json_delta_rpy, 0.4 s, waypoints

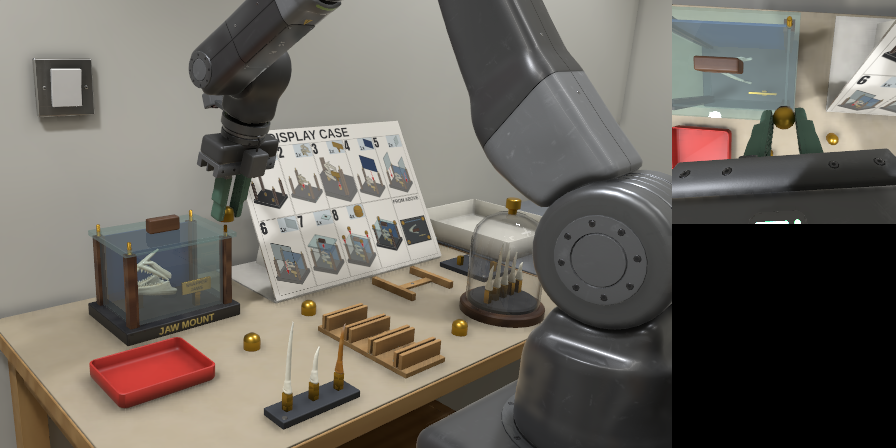R 661 15 173, 29 4 -96, 14 -99 0, 24. Base. Camera -178 545 436, 72 -64 -27, -66 -75 4

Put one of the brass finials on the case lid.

{"arm": {"position": {"x": 1.6, "y": -0.2, "z": -5.3}, "grip": 0.14}}
